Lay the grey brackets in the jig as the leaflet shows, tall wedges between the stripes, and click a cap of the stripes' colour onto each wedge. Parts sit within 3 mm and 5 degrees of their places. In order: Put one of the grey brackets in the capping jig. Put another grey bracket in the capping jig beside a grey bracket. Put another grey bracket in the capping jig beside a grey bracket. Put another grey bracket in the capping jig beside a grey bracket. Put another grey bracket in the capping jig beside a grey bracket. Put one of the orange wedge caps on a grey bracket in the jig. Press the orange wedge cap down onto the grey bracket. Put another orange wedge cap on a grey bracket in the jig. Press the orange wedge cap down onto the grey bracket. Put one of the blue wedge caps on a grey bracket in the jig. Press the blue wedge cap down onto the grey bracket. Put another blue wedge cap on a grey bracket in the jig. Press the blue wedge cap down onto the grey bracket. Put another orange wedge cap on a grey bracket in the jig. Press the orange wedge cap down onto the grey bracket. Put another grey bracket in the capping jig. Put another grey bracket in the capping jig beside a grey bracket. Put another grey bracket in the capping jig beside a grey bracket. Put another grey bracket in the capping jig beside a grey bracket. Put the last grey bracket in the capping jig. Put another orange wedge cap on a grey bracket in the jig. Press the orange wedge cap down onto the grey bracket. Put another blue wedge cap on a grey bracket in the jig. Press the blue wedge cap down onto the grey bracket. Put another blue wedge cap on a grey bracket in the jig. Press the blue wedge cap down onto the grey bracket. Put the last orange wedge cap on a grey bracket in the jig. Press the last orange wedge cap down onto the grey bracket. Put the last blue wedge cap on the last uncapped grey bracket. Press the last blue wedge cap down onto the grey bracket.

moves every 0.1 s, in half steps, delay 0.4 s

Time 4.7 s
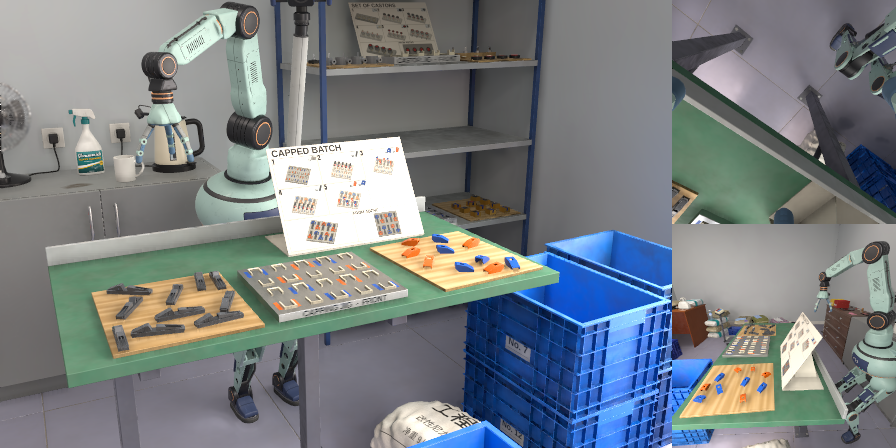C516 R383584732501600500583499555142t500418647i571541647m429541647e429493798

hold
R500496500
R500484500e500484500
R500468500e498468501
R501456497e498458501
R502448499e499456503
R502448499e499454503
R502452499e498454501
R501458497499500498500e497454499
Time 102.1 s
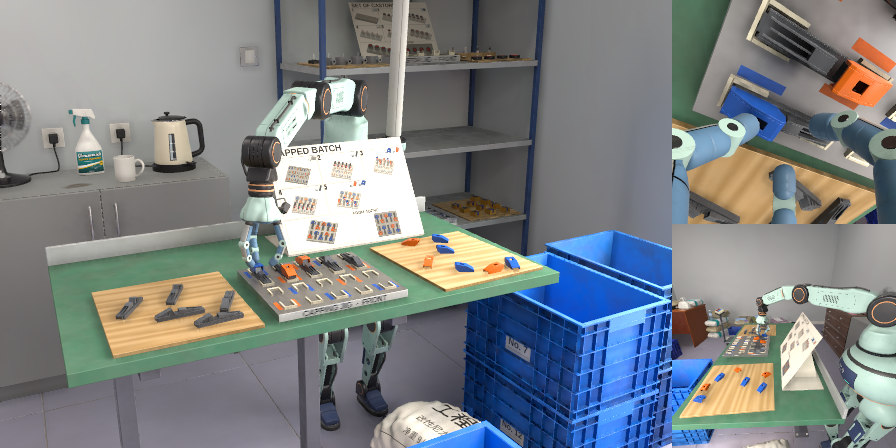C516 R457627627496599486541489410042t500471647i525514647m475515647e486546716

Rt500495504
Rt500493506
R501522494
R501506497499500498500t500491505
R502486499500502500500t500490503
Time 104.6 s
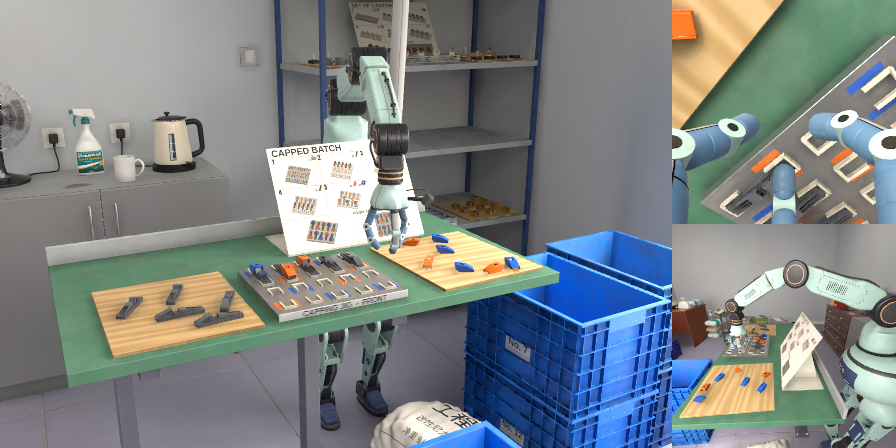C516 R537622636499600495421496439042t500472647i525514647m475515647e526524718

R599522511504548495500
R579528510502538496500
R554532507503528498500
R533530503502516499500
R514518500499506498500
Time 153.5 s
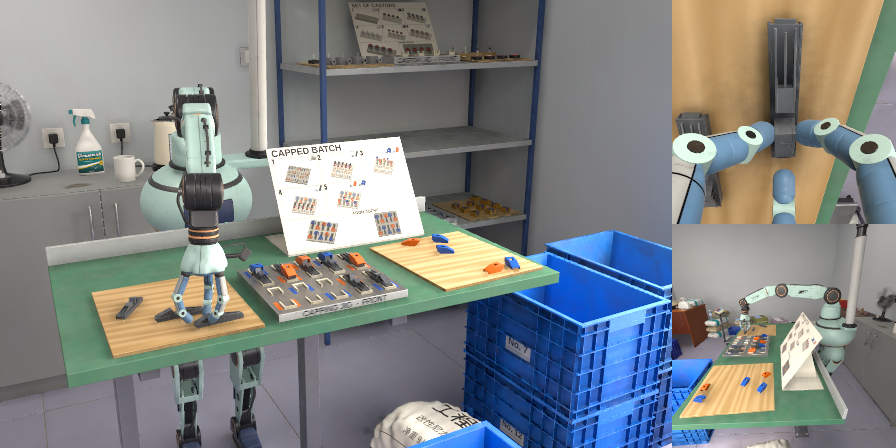C516 R435635570497599490500490400029t500484647i515509647m471517647e420547657

hold
hold
R500482500
R503464501
R510458505500492500500
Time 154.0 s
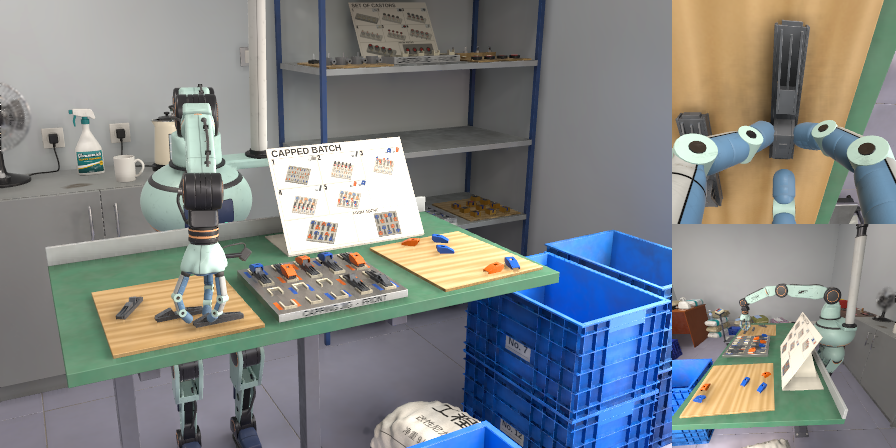C516 R435635570497599490500490400027t500484647i512508647m471517647e420547657

R526462512501482502500
R549460521503468501500
R570464532504456500500
R589474541503442501500
R599490545503436501500
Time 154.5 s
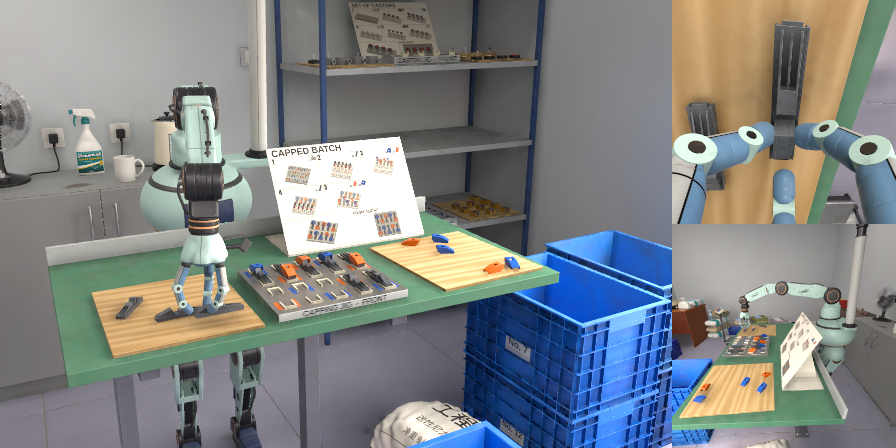C516 R436629570497599490502490401027t500484647i513509646m471517647e420542658

R604496546503432501500
R604500546503432501500
R604500546502432499500
R605500548501432497500
R605500548501432497500
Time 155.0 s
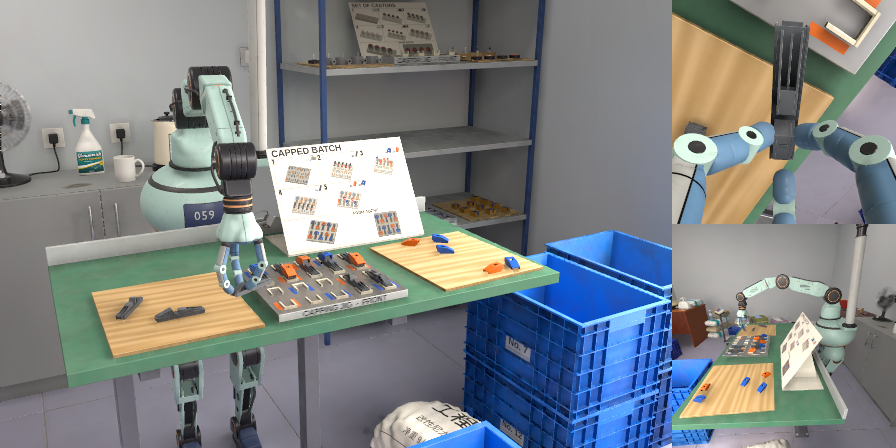C516 R456621579501600491546492411027t500484647i513509646m471517647e429531662

R601502545499432498500
R588506539498440497500
R571510531498454497500
R549520521499468498500
R530526514500480500500
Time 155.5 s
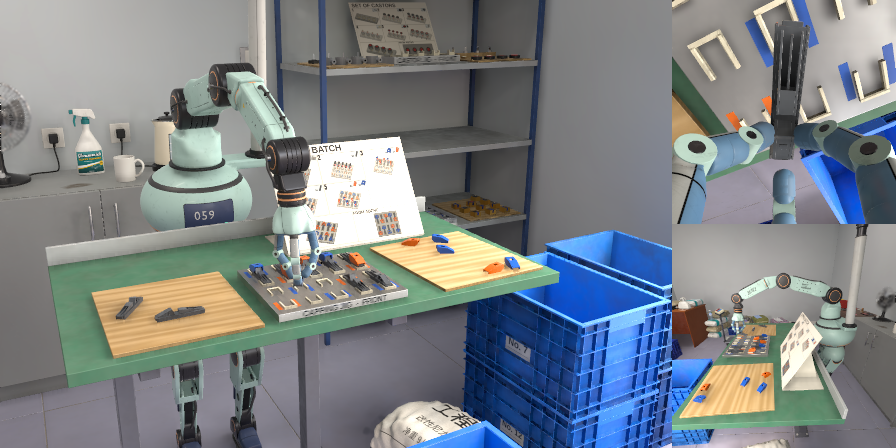C516 R484621592506600495590492457027t500484647i513509646m471517647e442531668

R513522506
R503512501499498498500
hold
hold
hold
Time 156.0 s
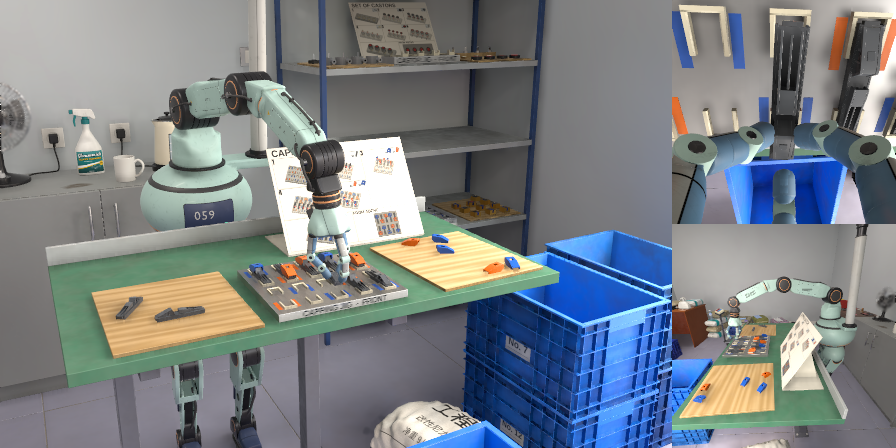C516 R501625600509600497599491495027t500484647i513509646m471517647e450537671

R501512502501498502500
R501520502500496504500
R501522502
R500514500
R498512501
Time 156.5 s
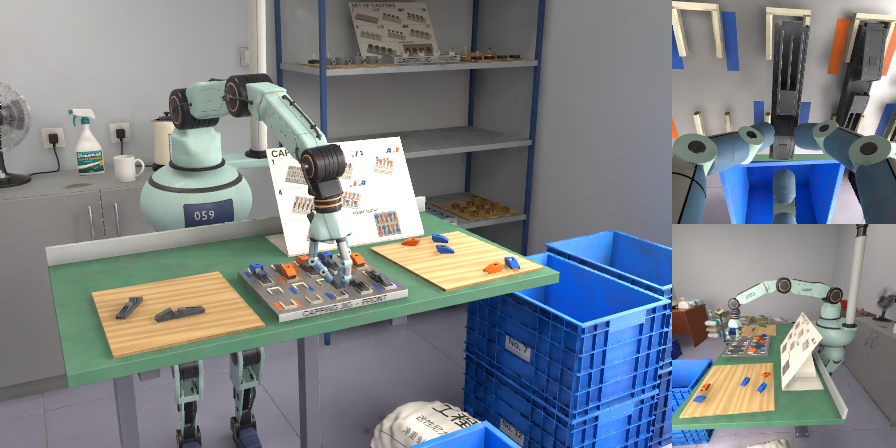C516 R502627600510599496599490496027t500484647i513509646m471517647e450537671

R500512500
hold
R500502500
hold
hold
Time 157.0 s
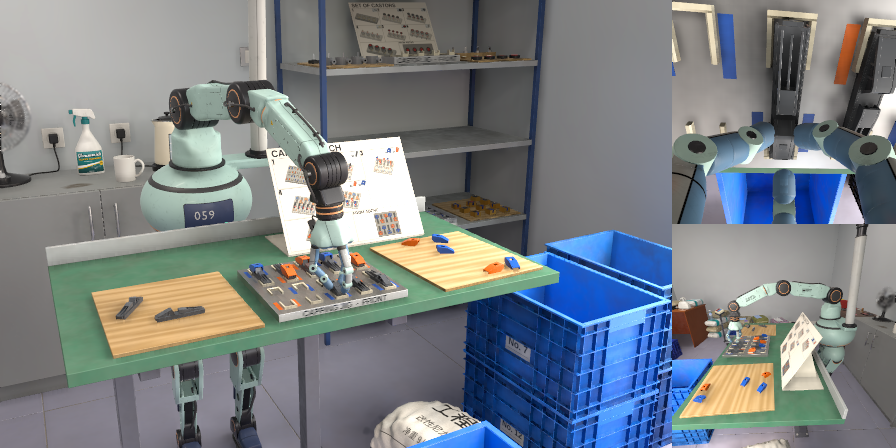C516 R502631600508600497600492498027t500484647i513509646m471517647e451541671

Rt500488499i507504499m505497500
Rt500491497
Rt500491497i507504499
Rt500491500i510506501
Rt500495502i507503501
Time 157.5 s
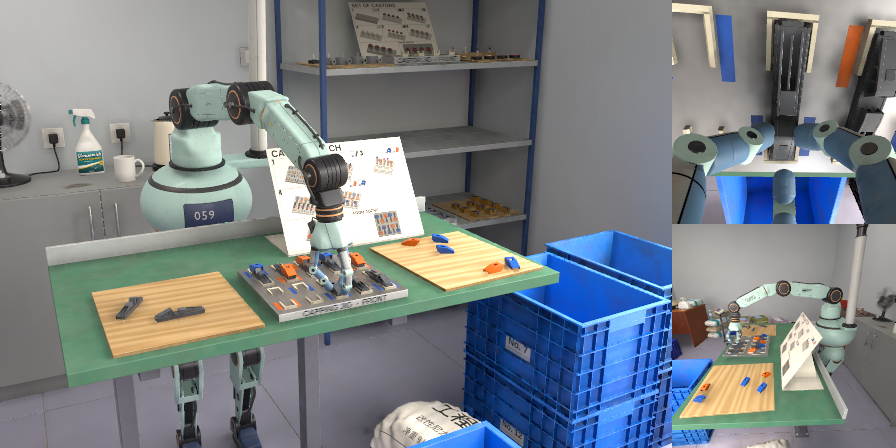C516 R502632600508600497600492498027t500485647i513509646m471517647e451542671

hold
Rt500501502i501500501
Rt500501501
hold
hold
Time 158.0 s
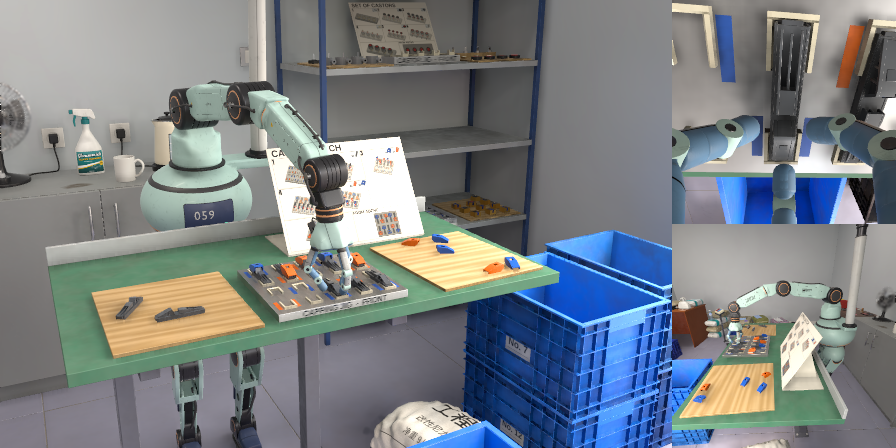C516 R502632600508600497600492497041t500471645i523515646m475514647e451542671

R500482500
R498466501
R487460501500506500500
R471462499503514501500
R447468498503522501500
R425478497503532501500
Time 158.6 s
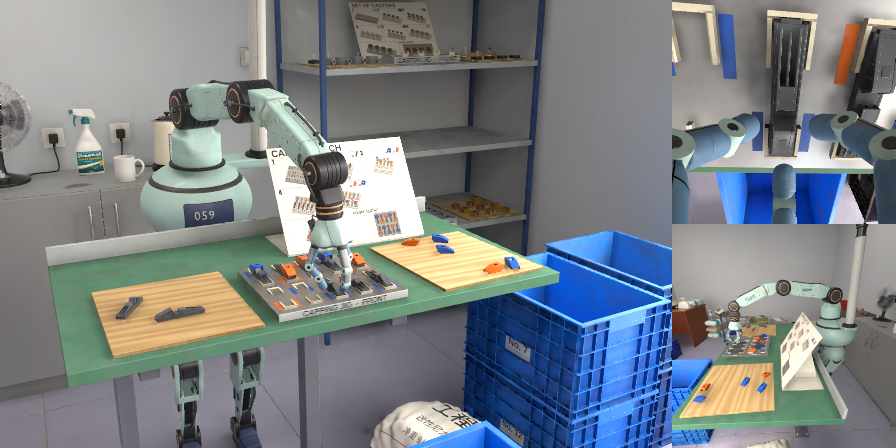C516 R502630600508600497600492498041t500471647i525515646m476514647e451541671

R405486498506542501500
R392494497506546501500
R386498495504548502500
R386500498504550502500
R386500498506548501500
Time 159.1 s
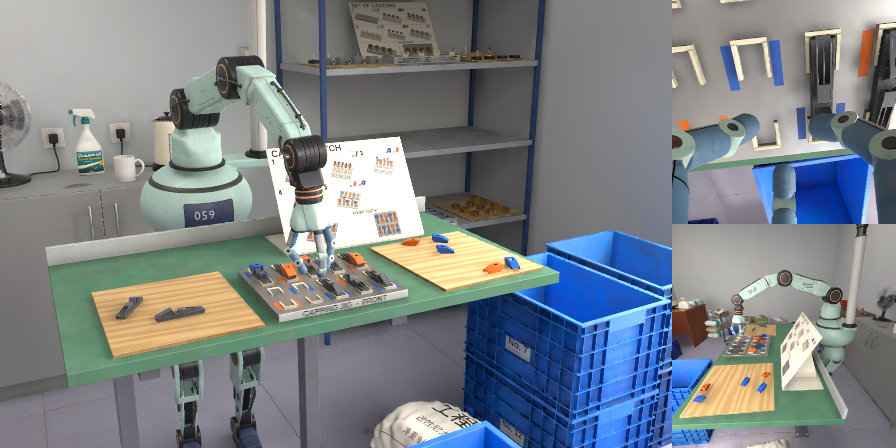C516 R488622600507600497597492477041t500471647i525515646m476514647e445526671

R385500497504550502500
R387500497504550502500
R386500498504550502500
R386498495504548502500
R386500495504548502500
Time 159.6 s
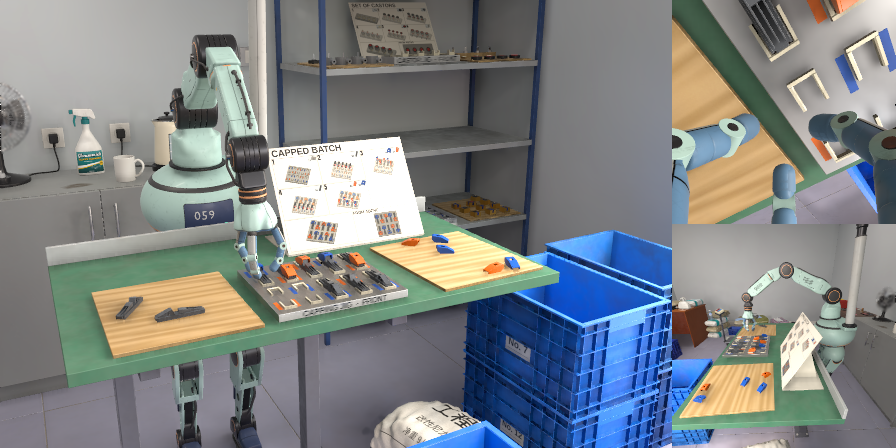C516 R457621599505600498577495436041t500471647i524515646m476514647e431514670

R387500497502548503500
R387500497502550503500
R386504498502550503500
R389510496501548502500
R404518497501542502500
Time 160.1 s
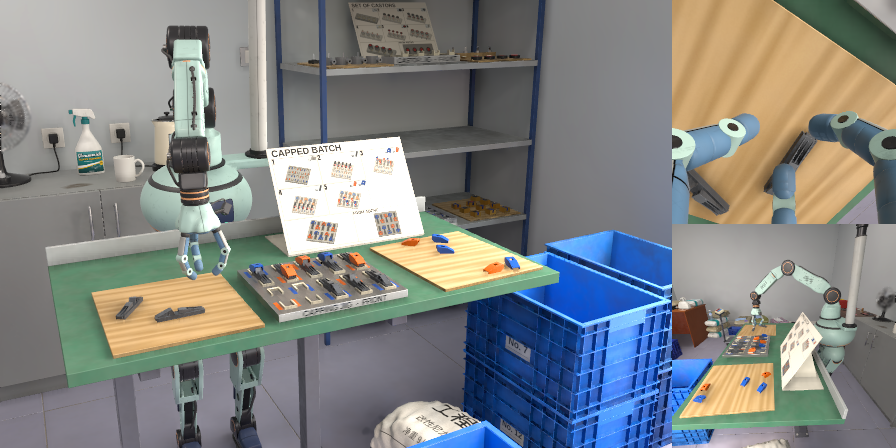C516 R426622598503600499539498408041t500471647i524515646m476514647e416509668

R421526498501534502500
R447530498499522503500
R469528500499514503500
R487516501
hold
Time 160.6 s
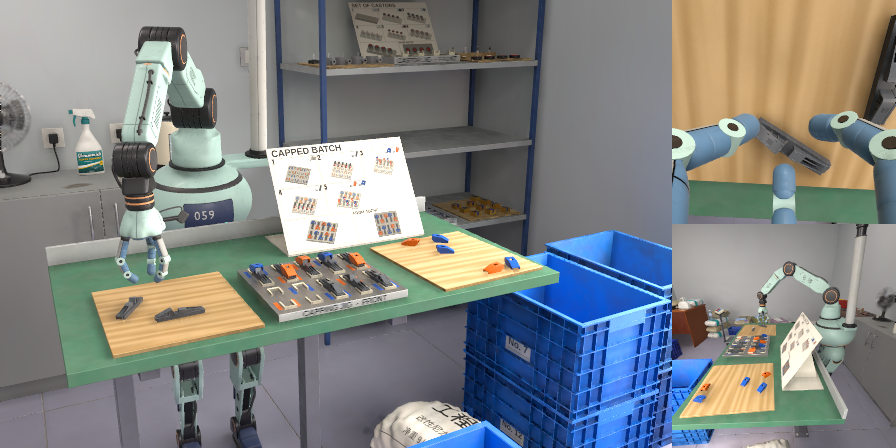C516 R397624597501600500497500400041t500471647i524515646m476514647e401509667

R500500500
hold
R500504500
R501516497
R501526497500498500500
R501528497
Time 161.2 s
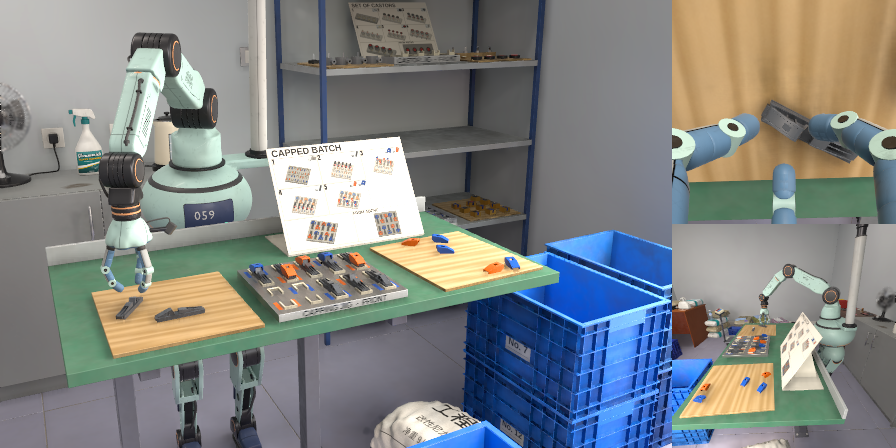C516 R391629597500600500488500401041t500471647i524515646m476514647e397512665

R500522500
R500514500
R500506500
hold
hold
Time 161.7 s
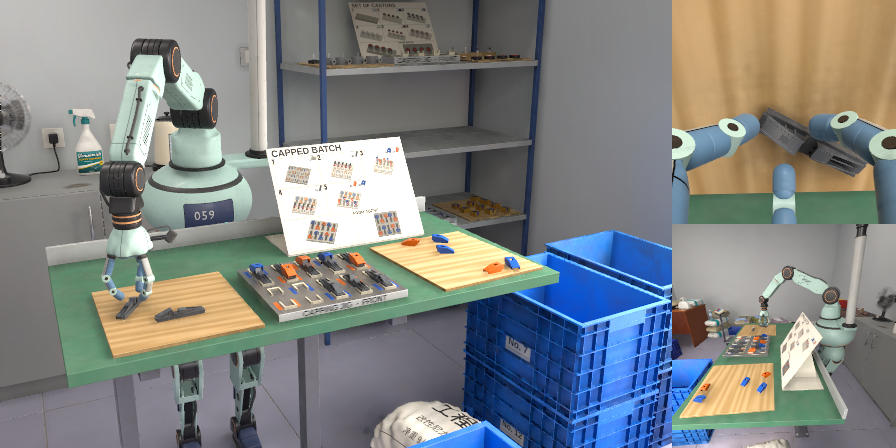C516 R391634596500600500489500401041t500471647i524515646m476514647e397516663

Rt500495500i492495500m509495500
Ri492495501
Ri491495500m509495500
Rt500498500i494496500m506497500
hold
hold
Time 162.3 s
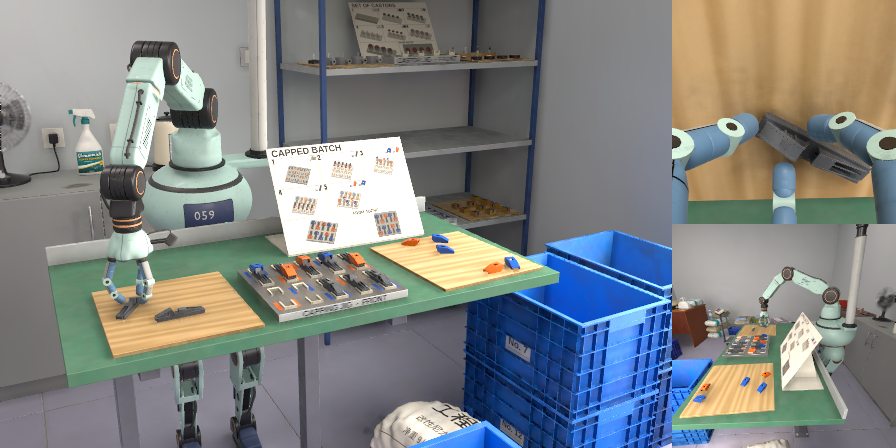C516 R391635596500600500489500401038t500469647i521513647m479512647e397517663

Ri497499499m502499499
Ri496498499m503498499
Ri495498498m503498498
Ri494498498m504498498
Ri494499497m505498497
Rm506500497
R500498500
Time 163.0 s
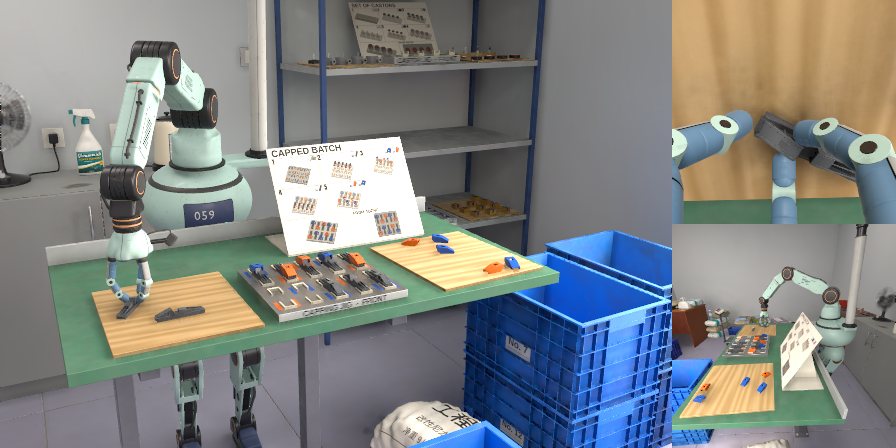C516 R391635596500600500489500401029t500466647i514508647m486508647e397517663

R500484500
R503466501
R514458500500498500500
R530460503500494500500
R557460504500490500500
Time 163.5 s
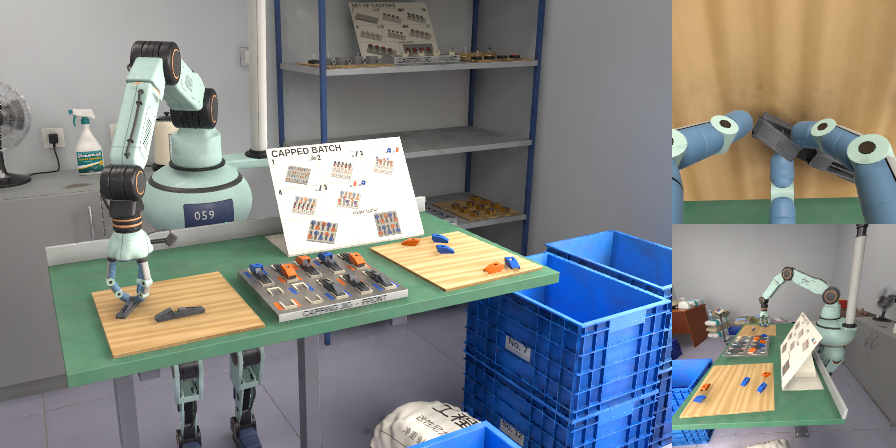C516 R391635596500600500489500401027t500466647i513507646m486507646e397517663

R581464509500486500500
R603474511500482500500
R616486512502480499500
R622494514502480499500
R622498514500478500500
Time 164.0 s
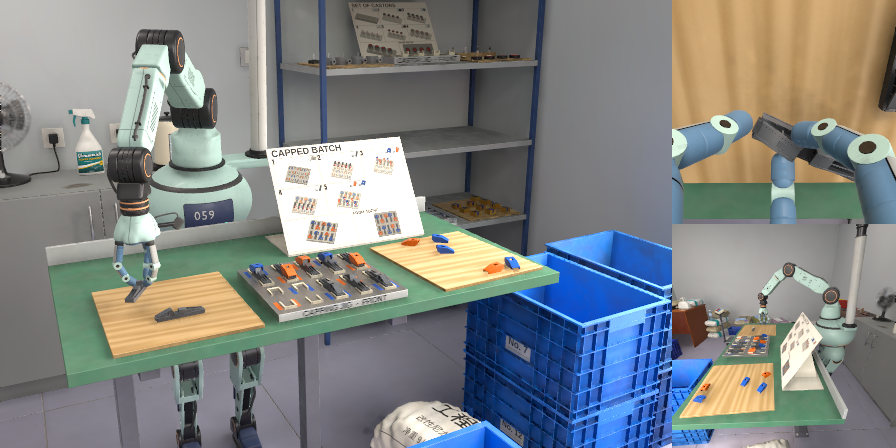C516 R398625597500600499493499400027t500466647i513507646m486507646e401510666

R621500512500478500500
R619502513502480499500
R622502514502478499500
R622500514499478498500
R623500513499478498500
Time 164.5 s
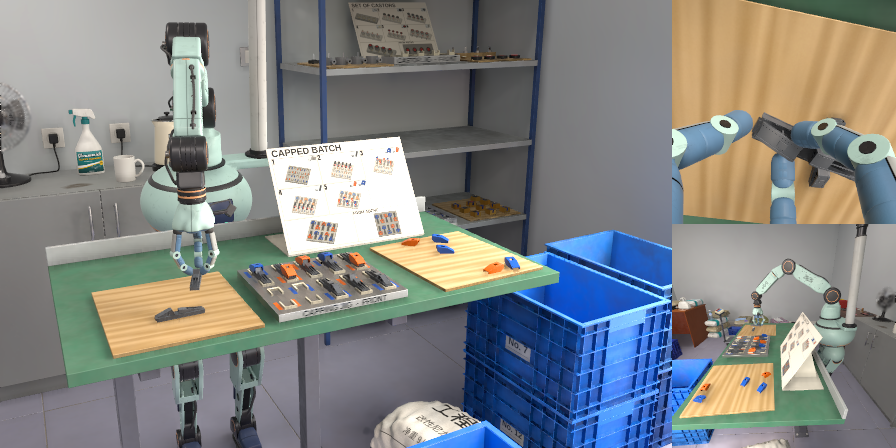C516 R429621601500600500512500401027t500466647i513507646m486507646e417507669

R622502514500480500500
R605506513502482499500
R584512509501486497500
R557520504499490498500
R533524503499494498500
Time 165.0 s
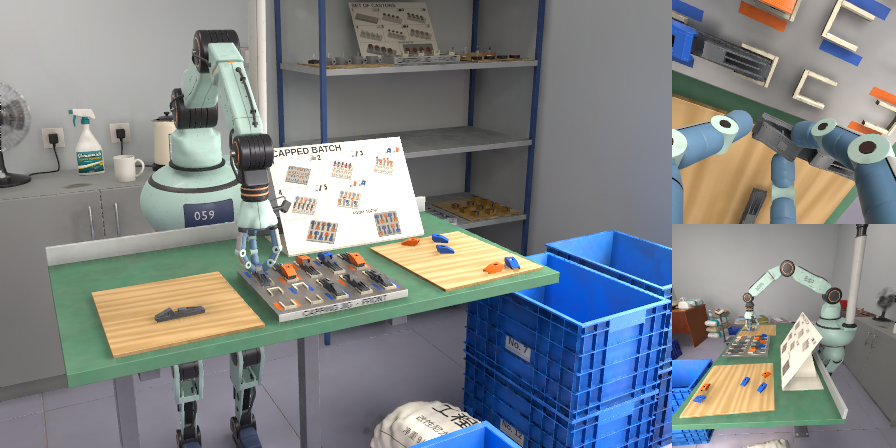C516 R462621604500600500531500405027t500466647i513507646m486507646e433512672

R515520502
R503512501
R500506500500500500500
hold
hold
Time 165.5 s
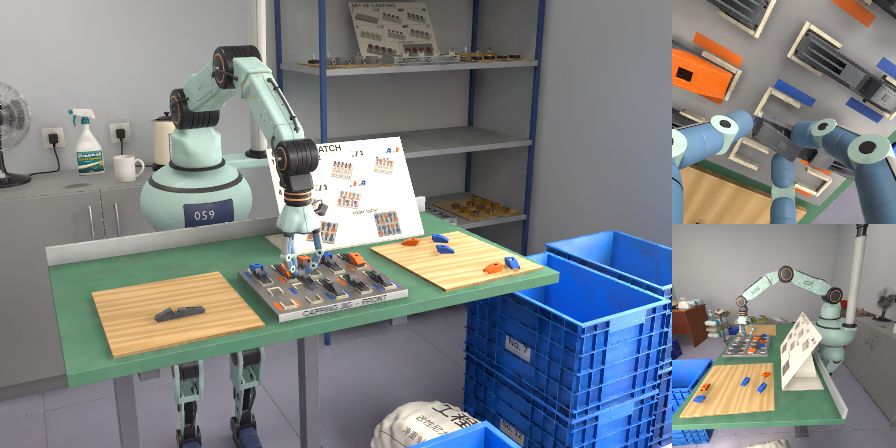C516 R482625607500600500542500409027t500466647i513507646m486507646e444521672

hold
R497500499499504494500
R496502500499508487500
R497510499498506489500
R500522500
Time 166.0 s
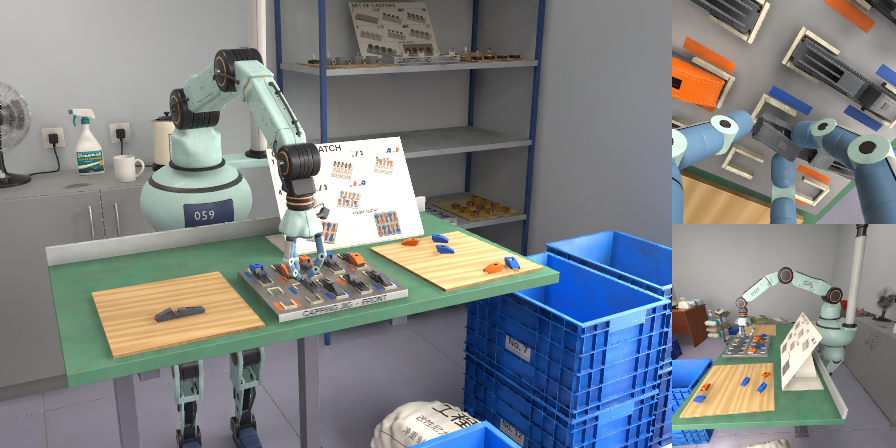C516 R482627607500600500543500410027t500466647i513507646m486507646e444522672

R501522502
R501516502
R500512500
R500512500
hold
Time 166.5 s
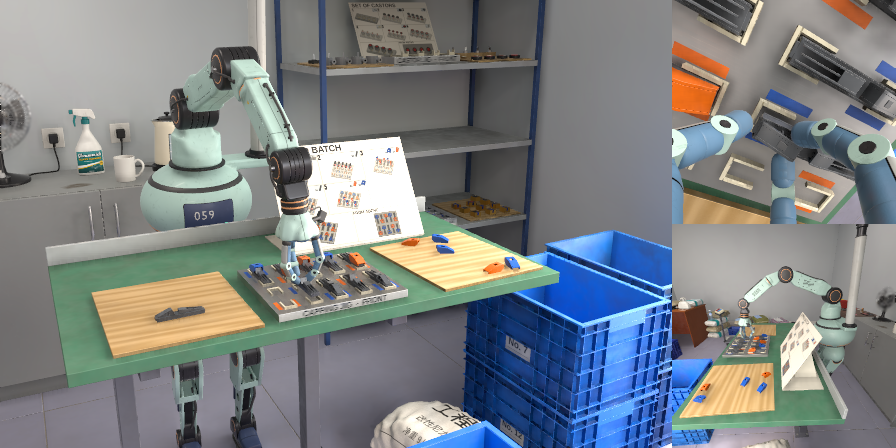C516 R482630607506600499539497408028t500466647i513507646m486507646e443521672

R500502500
hold
hold
Rt500506500i507504499m493504499
hold
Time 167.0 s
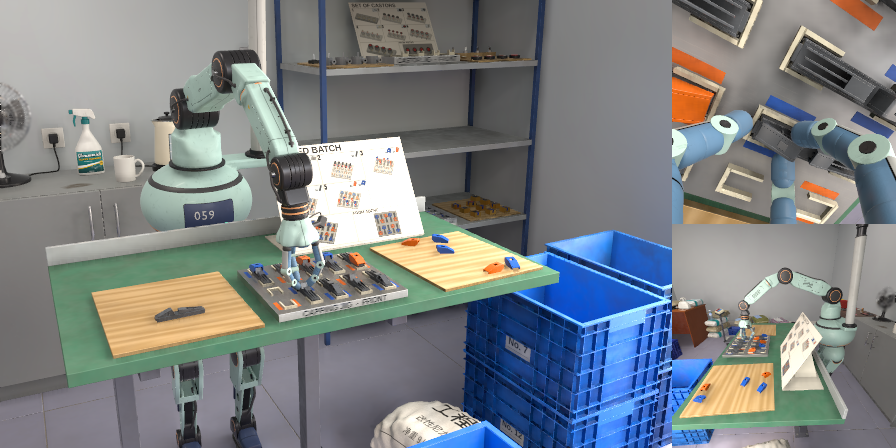C516 R482633607506600499539496408028t500466647i514507646m486507646e443523671

Ri507504499m492504499
Ri510506500m490506500
Ri507504501m494504501
Ri504502501m497502501
hold
Rt500501499
hold
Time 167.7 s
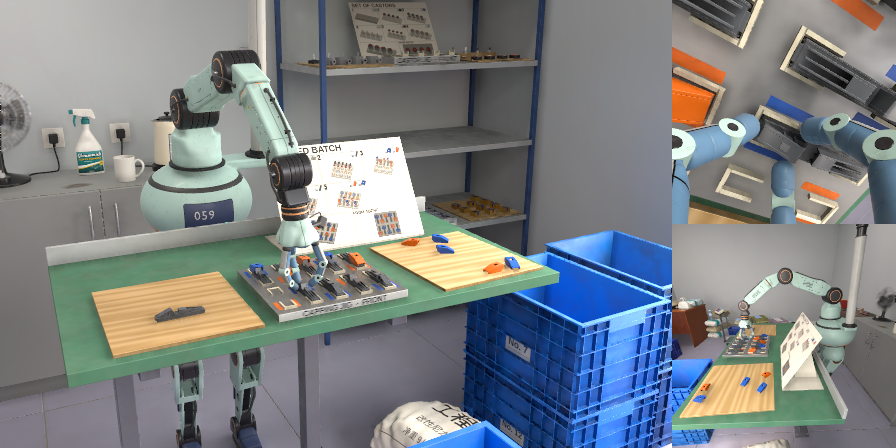C516 R482633607506600499539497408036t500472647i521511645m478512645e443523671

Rt500500499
Rt500499500
Rt500499501m500500501
R500498500
R500482500i499500501
R497466499m501500500
R487460494500502500500
R472462489501506502500
R451468479501510502500
R429474469501514502500
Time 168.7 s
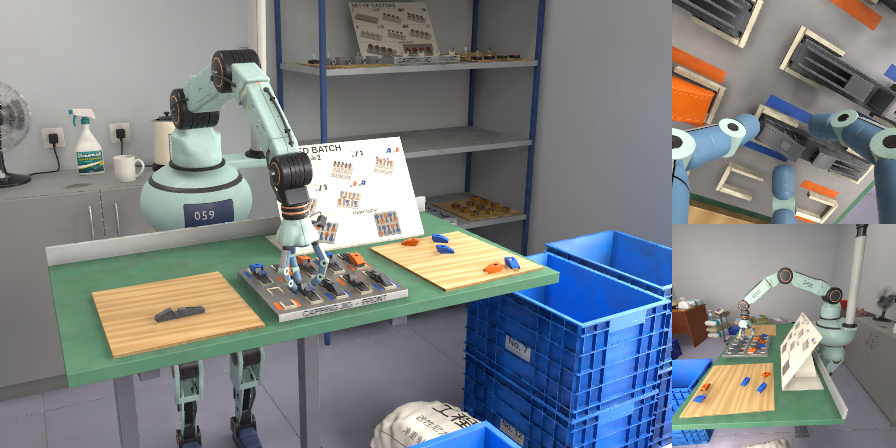C516 R482631607506600499539497408042t500472647i525514646m475514647e443522671

R407486461500518504500i500501500
R397496456500520504500
R393500454500520504500
R390500453500520504500
R391500455500522504500
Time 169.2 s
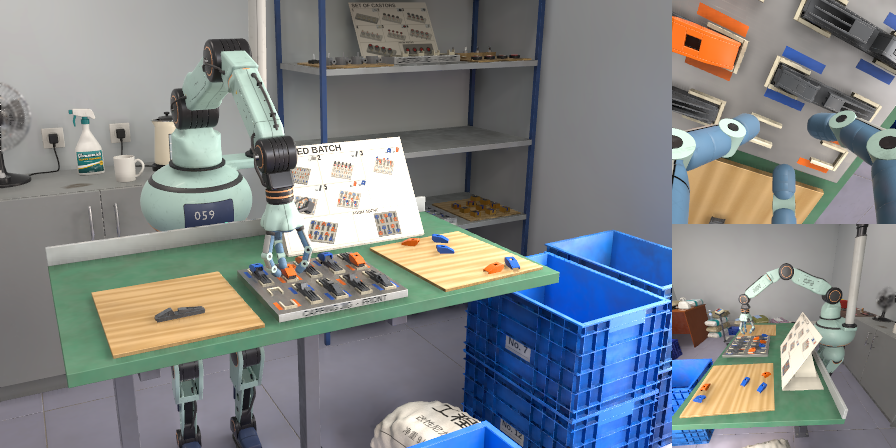C516 R472622602505600499532497405041t500472647i524514647m475514646e437516671

R393502454500522504500
R390504453499520506500
R393508454499520506500
R407518461500518504500
R424526469499514503500
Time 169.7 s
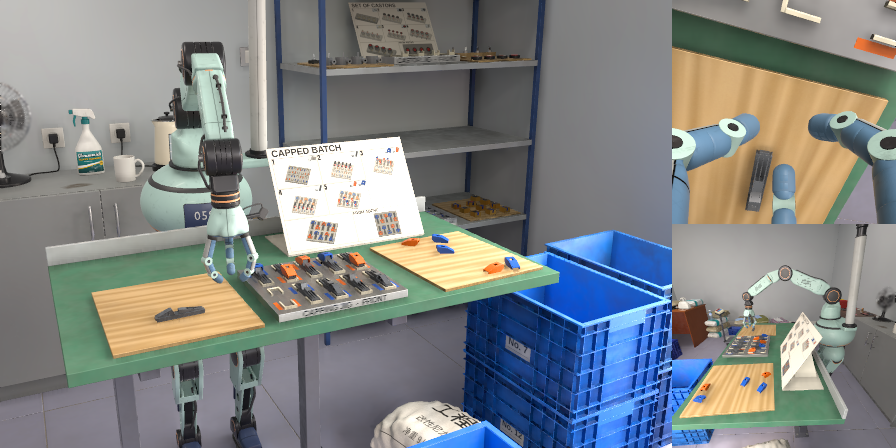C516 R443621590502600499514499401041t500472647i524514647m475514646e423518665

R448530478498510504500
R470528486
R489518493498502501500
hold
hold
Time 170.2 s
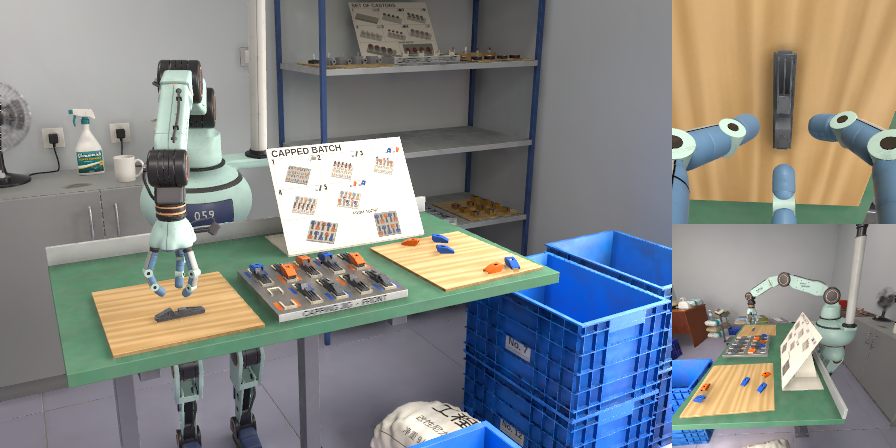C516 R417625579498600499497499400041t500472647i524514647m475514646e410529659

hold
R501512502
R501526502
R503528501
R502522499
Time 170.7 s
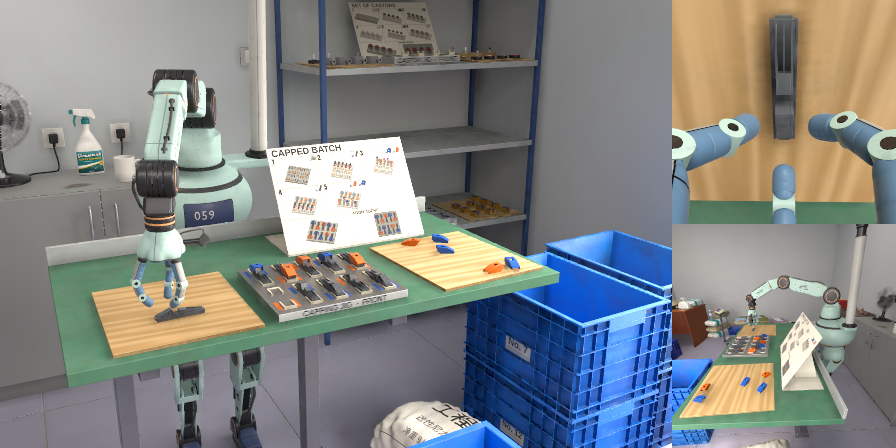C516 R412629577497600498494498400041t500472647i524514647m475514646e409533658

R500514500
R500506500
R500502500
hold
hold
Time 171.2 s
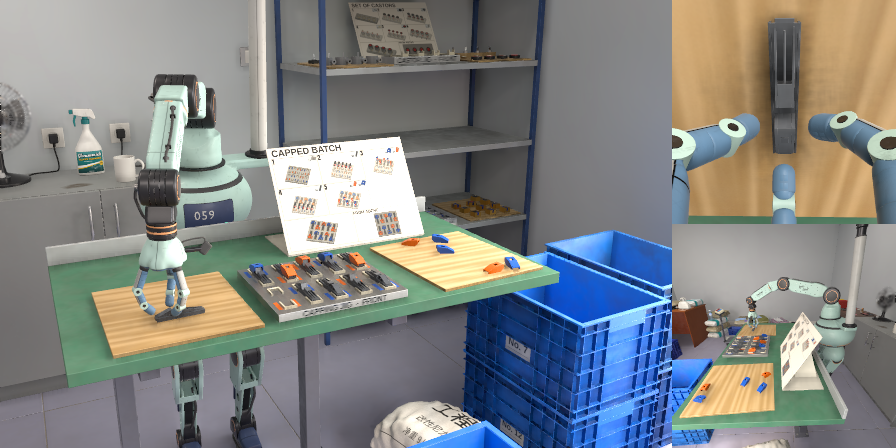C516 R413634577497600498494498400041t500472647i524514647m475514646e409536657

Rt500510500i492495500m495503500
Rt500513500i491494500
Ri491494500
Ri494496499
hold
Ri497498499
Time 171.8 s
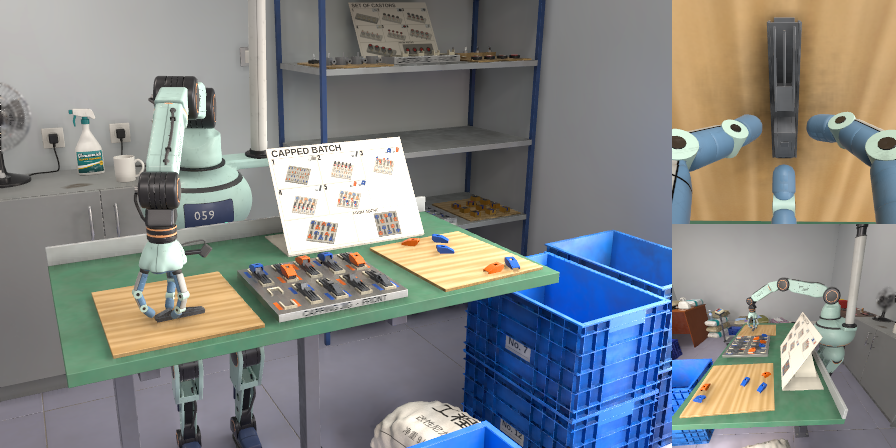C516 R413635577497600498494498400037t500476647i521513647m474515646e409537657

Rt500502499i495498499
Ri494497498
Rt500503499i493496498
Rt500504498i494495497
Ri496494497
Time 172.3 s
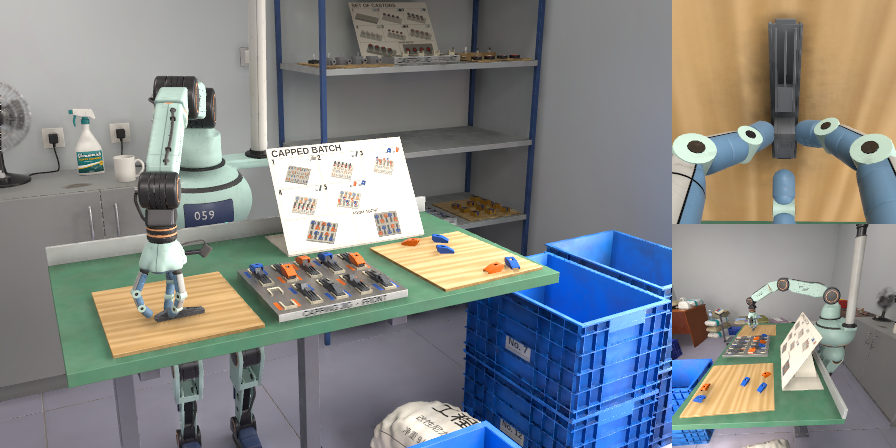C516 R413635577497600498494498400029t500484647i515508647m470517647e409537657

hold
R500498500
R500482500
R503466501500498500500
R514460503500490500500
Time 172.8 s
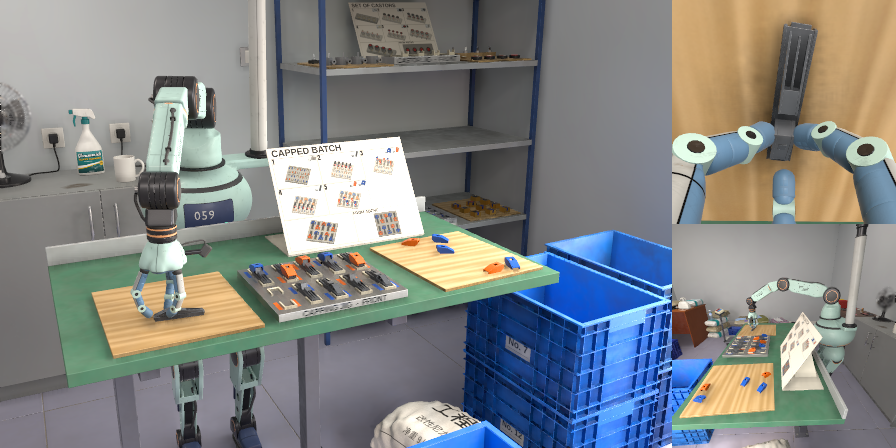C516 R413635577497600498494498400027t500484646i512509647m470517647e409537657

R529462505500478500500
R555460508502460499500
R577464513503444501500
R598476517503428501500
R613488519502418499500
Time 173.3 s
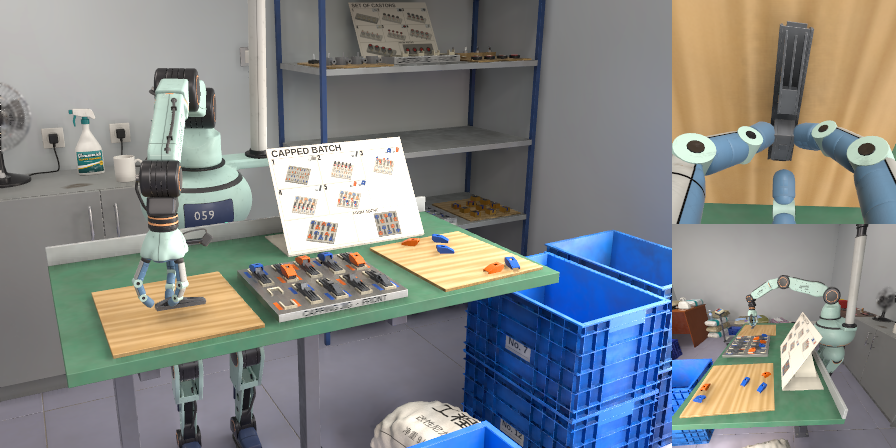C516 R415628577497600498499498400027t500484646i512509647m470517647e409532658

R616496520500416500500
R616500520500416500500
R616502520500414500500
R610502518500416500500
R600504517499426498500
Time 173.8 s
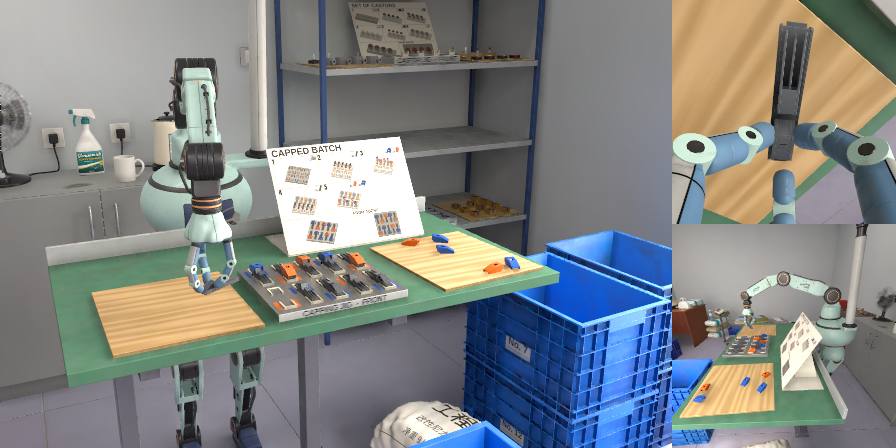C516 R439621582499600498558499418027t500484646i512509647m470517647e420527661

R581512513499440498500
R555520508500458500500
R530526507500476500500
R514522503
R504512500499498498500
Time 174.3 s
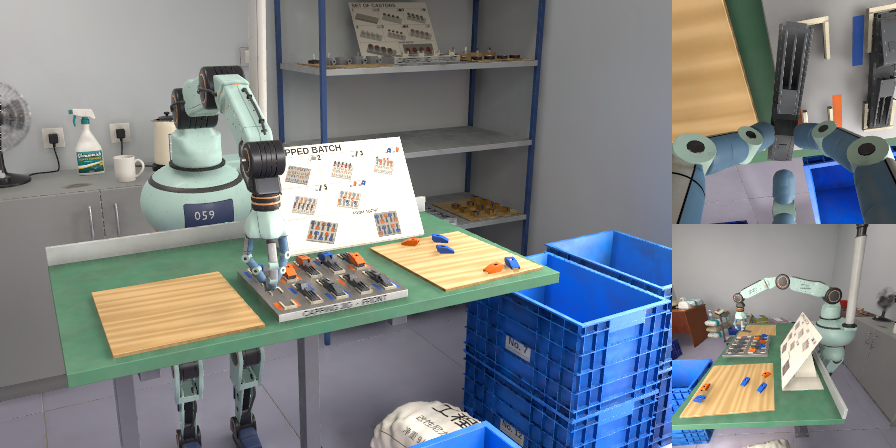C516 R469622587501600497598498480027t500484646i512509647m470517647e435532664

hold
hold
hold
R498500501502494496500
R498502501504488495500
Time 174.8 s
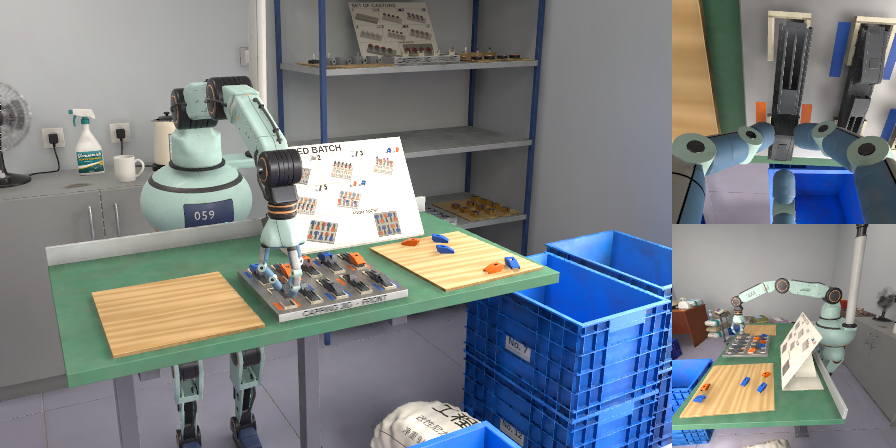C516 R475627588502600497600498496027t500484646i512509647m470517647e439538665

R498510501
R500518500502498499500
R500518500
R500516500
R500514500
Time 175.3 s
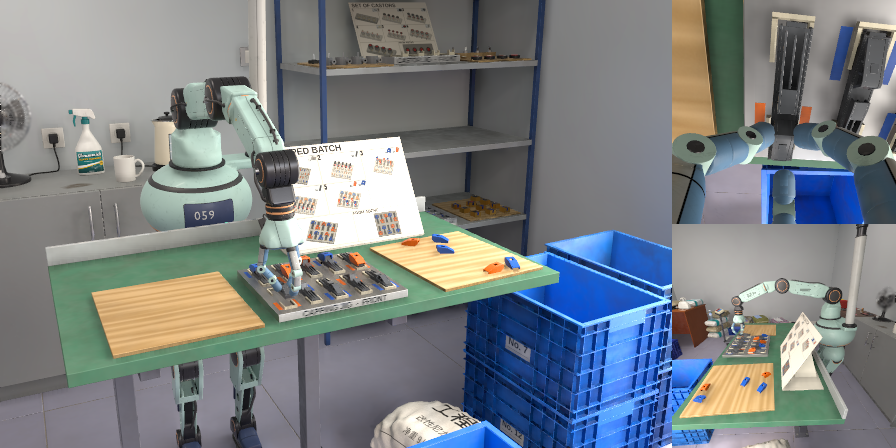C516 R474627588504600499600496501027t500484646i512509647m470517647e438538664

R500512500
hold
hold
Rt500488500i509505500m505497500
Rt500489498i508504499
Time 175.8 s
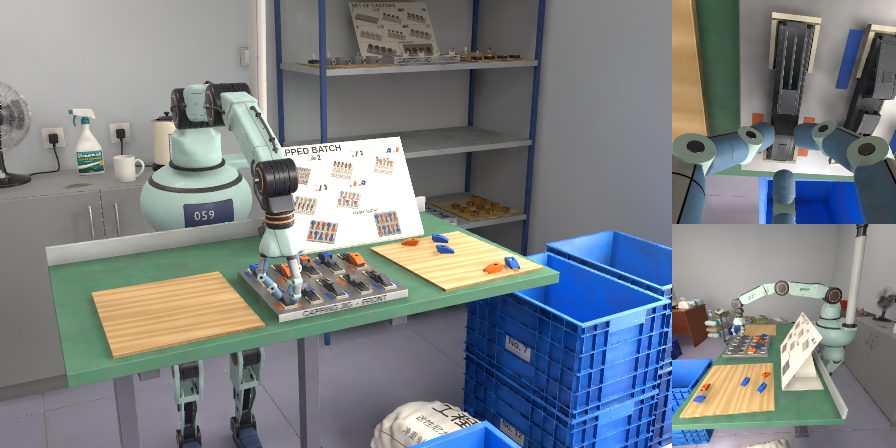C516 R475632588504600499600496501027t500484646i512509647m470517647e438542664

Rt500490497
Rt500492500i509505500
Rt500497502i506503501
hold
Ri501500500
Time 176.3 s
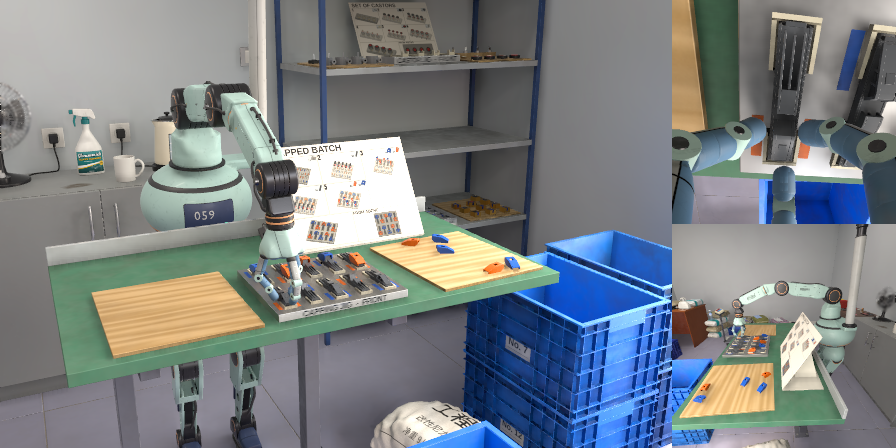C516 R474632588504600499600496501035t500475645i518511646m474515647e438542664

hold
hold
R500484500
R501466502
R507458512500494500500
R518462524500488500500
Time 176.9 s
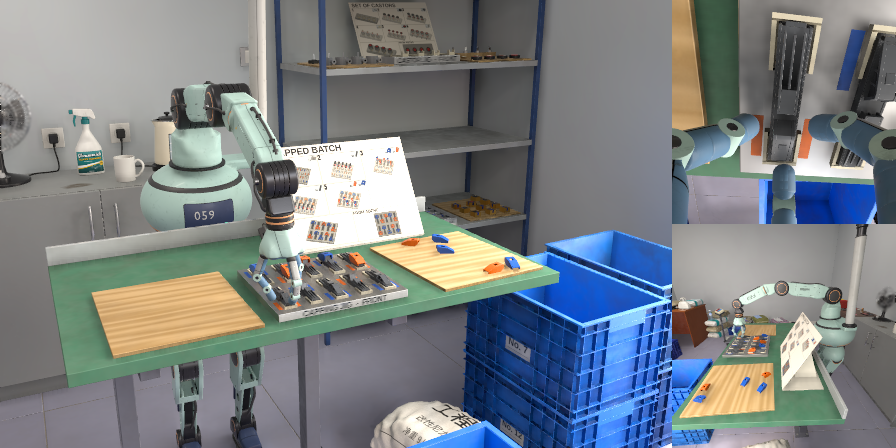C516 R474632588504600499600496501041t500471647i524514646m475514646e438542664

R535468544499478503500
R549478564499470503500
R562488581499462503500
R569496591499456503500
R572498597501454502500
